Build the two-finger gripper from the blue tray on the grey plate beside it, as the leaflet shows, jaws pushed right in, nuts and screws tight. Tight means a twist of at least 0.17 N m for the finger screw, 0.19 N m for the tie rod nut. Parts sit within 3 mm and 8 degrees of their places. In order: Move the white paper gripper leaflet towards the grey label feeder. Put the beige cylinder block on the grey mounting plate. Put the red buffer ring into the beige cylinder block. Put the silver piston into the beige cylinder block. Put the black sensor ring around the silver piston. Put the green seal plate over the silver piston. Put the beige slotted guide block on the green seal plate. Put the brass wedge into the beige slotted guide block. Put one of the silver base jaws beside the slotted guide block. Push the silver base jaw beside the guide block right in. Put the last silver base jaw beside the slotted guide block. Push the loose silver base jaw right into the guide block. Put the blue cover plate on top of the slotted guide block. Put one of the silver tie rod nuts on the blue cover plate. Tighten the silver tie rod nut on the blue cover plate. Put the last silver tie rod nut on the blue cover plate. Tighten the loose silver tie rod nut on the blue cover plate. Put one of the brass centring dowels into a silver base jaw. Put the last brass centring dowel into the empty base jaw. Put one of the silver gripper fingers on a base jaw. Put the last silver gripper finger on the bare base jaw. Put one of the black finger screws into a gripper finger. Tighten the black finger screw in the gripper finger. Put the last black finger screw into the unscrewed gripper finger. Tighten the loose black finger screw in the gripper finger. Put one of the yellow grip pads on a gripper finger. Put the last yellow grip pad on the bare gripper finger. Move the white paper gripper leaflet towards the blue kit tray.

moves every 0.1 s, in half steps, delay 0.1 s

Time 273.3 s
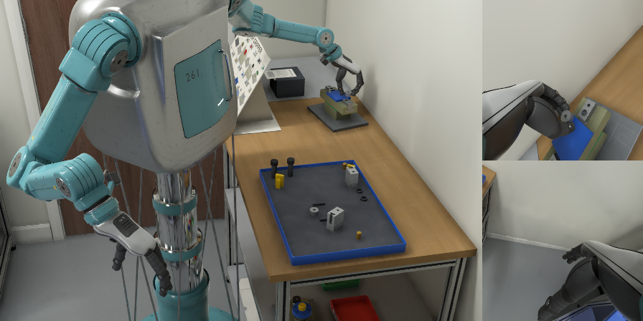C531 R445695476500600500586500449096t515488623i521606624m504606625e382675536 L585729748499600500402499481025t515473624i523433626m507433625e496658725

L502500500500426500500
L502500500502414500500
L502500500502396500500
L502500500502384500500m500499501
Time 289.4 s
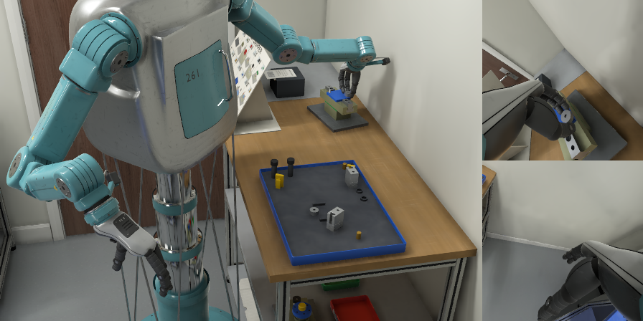C531 R445695476500600500586500449096t515488623i521606624m504606625e382675536 L585729748500600500532500405028t515475624i524432625m507432625e525666699

L502500500
Le500492508
hold
hold
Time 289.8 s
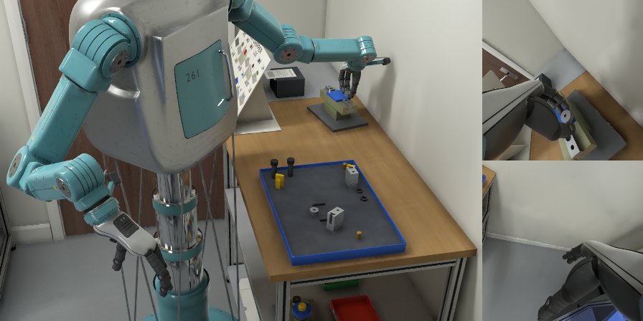C531 R445695476500600500586500449096t515488623i521606624m504606625e382675536 L586729748500600500532500405028t515475624i524431625m507432625e525666700

hold
hold
L500500500500504500500t500496500i500504500m499505500
L500500500500508500500
L500500500500516500500t500496500i500504500m500505500
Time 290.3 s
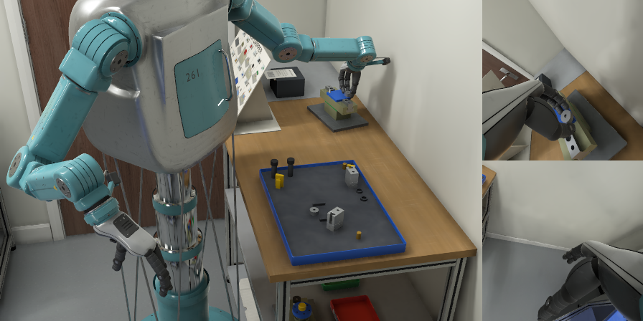C531 R445695476500600500586500449096t515488623i521606624m504606625e382675536 L585729748500600500530500405024t515473624i524433625m506434625e524666701

L500500500500530500500t500496500i500504500m500499500
L500502500500566500500t501492498i500503499m500504498
L500502500498600500500t502481494i499509497m499510496
L498500502498616500500t503475490i498512496m499514494e392500571
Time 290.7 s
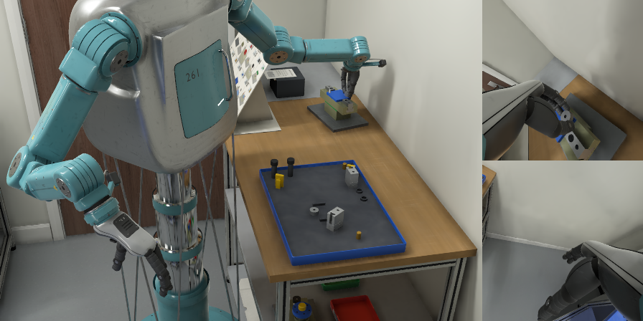C531 R445695476500600500586500449096t515488623i521606624m504606625e382675536 L586729748500600500505500400019t515469624i524436625m506435625e516669704

L498500502500616500500t502473488i498513495m500515493
L498500500500612500500t502470486i498514494m500515493
L500500500498606500500i498515494
L500500500498592500500t501471487
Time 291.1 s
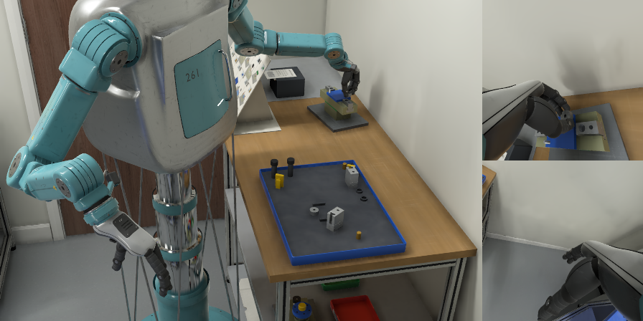C531 R445695476500600500586500449096t515488623i521606624m504606625e382675536 L585729748499600500429499429015t517467623i524437624m506437624e497666718

L500500502498576498500t501473488i497514495
L502500502498566500500t501475489i497512496m500514494
L502500502498564500500t500476490i497511496m500513494
L502500502500566500500t500477491i498511497m500512495
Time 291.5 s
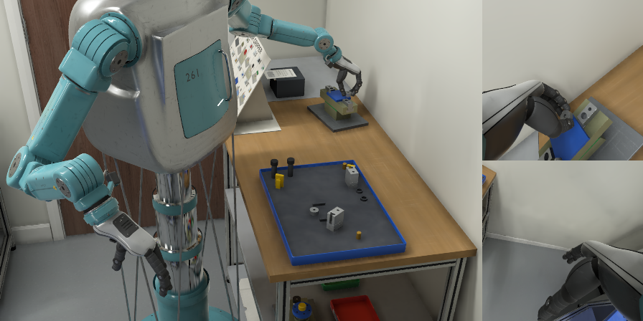C531 R445695476500600500586500449096t515488623i521606624m504606625e382675536 L585729748499600500402499481015t517467623i524437624m506437624e497656727

L502500502500566500500t500478491
L502500502498568500500
L502500500498554500500t499479492i498510497m500511496
L502498498498528500500t499480493
